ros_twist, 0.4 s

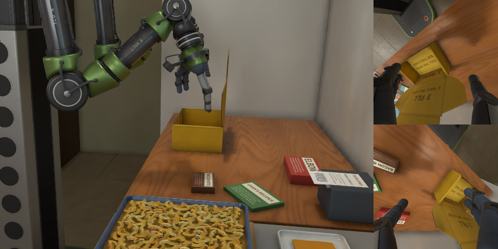R 434 -98 205, 4 36 -93, -62 74 26, 110, tips 0 -64 145, 12 62 147, -12 63 146. L 402 313 223, 10 -34 -94, 63 75 -21, 126, tips 0 75 146, 12 -74 147, -12 -74 146. Base. Camera 512 -1175 419, -9 96 -26, 99 10 3

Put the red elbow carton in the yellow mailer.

right_twist: {linear: {x: -0.001, y: -0.001, z: 0.000}, angular: {x: 0.00, y: 0.00, z: 0.00}}
right_gripper: {position: 0.109}
right_thumb: {thumb_x: 0.000, thumb_y: 0.000, thumb_z: 0.000}
right_index: {index_x: 0.000, index_y: 0.000, index_z: 0.000}
right_middle: {middle_x: 0.000, middle_y: 0.000, middle_z: 0.000}
left_twist: {linear: {x: -0.001, y: -0.001, z: 0.001}, angular: {x: 0.00, y: 0.00, z: 0.00}}
left_gripper: {position: 0.126}
left_thumb: {thumb_x: 0.000, thumb_y: 0.000, thumb_z: 0.000}
left_index: {index_x: 0.000, index_y: 0.000, index_z: 0.000}
left_middle: {middle_x: 0.000, middle_y: 0.000, middle_z: 0.000}
cmd_vel: {linear: {x: 0.035, y: -0.031}, angular: {z: -0.004}}
